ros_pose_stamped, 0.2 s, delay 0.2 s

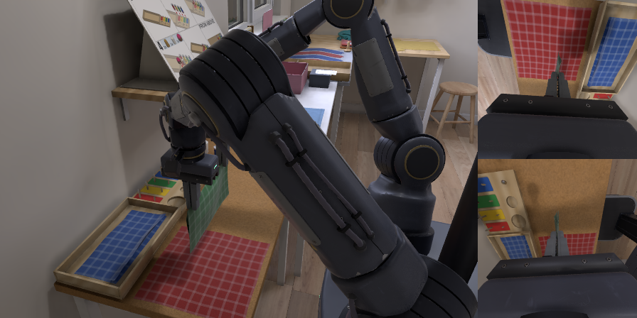R 494 -203 935, 2 0 -100, -100 -7 -2, 2. L 481 -10 935, 2 -1 -100, 100 7 2, 2. Base. Camera 147 531 1405, 33 -80 -50, -93 -37 -1
right_pose: {position: {x: 0.4940, y: -0.2033, z: 0.9354}, orientation: {x: -0.733, y: 0.681, z: -0.008, w: 0.008}}
right_gripper: {position: 0.0018}
left_pose: {position: {x: 0.4806, y: -0.0103, z: 0.9347}, orientation: {x: 0.681, y: 0.732, z: 0.005, w: 0.009}}
left_gripper: {position: 0.0018}
base: {forward: 0.0000, left: 0.0000, turn_left: 0.000}

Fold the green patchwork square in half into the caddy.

right_pose: {position: {x: 0.5003, y: -0.1577, z: 0.9355}, orientation: {x: -0.734, y: 0.679, z: -0.008, w: 0.011}}
right_gripper: {position: 0.0013}
left_pose: {position: {x: 0.4863, y: 0.0357, z: 0.9355}, orientation: {x: 0.680, y: 0.733, z: 0.007, w: 0.010}}
left_gripper: {position: 0.0000}
base: {forward: 0.0000, left: 0.0001, turn_left: 0.000}
